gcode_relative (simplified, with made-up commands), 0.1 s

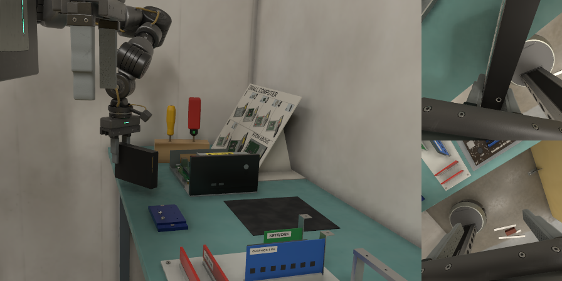R 425 -468 361, 0 0 -100, 0 -100 0, 110. L 329 246 79, 0 0 -100, -62 -78 0, 26. Base. Camera 539 -981 411, 4 98 -21, 100 -3 4

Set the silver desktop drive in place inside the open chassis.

T2 G91 G1 X2.0 Y-9.8 Z0.2 A0.3 B0.0 C5.7 S0.0
